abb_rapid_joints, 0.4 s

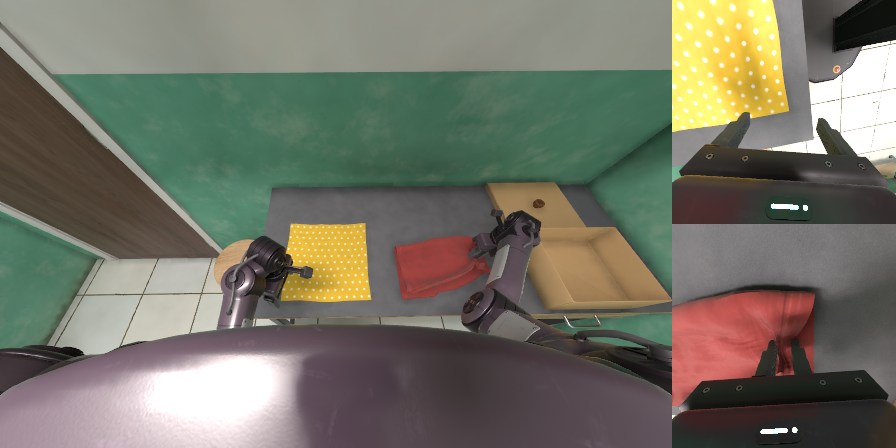R joints 22 13 41 55 -1 -84 -41, 458 -508 18, 0 12 -99, 0 -99 -12, 20. L joints -22 -4 -3 118 -31 -102 -72, 314 158 103, -7 2 -100, -96 25 7, 96. Torso joints 855. Base. Head 0 58. Camera 122 -1 772, 53 0 -85, 0 -100 0
T_ROB_R: MoveAbsJ [21.7,12.8,40.7,54.8,-1.2,-83.8,-40.8], vmax, fine, tool0;
T_ROB_R: g_MoveTo 19.6;
T_ROB_L: MoveAbsJ [-21.6,-4.3,-3.4,117.6,-31.2,-102.0,-72.0], vmax, fine, tool0;
T_ROB_L: g_MoveTo 96.0;
Set_torso [855.3];
Set_base [0.0,0.0,0.0];
Set_head [0.0,58.0];

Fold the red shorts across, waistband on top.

T_ROB_R: MoveAbsJ [23.3,12.8,43.4,52.3,-2.4,-85.0,-42.0], vmax, fine, tool0;
T_ROB_R: g_MoveTo 9.9;
T_ROB_L: MoveAbsJ [-21.5,-4.3,-3.4,117.6,-31.2,-102.0,-72.0], vmax, fine, tool0;
Set_base [0.0,-0.2,0.0];
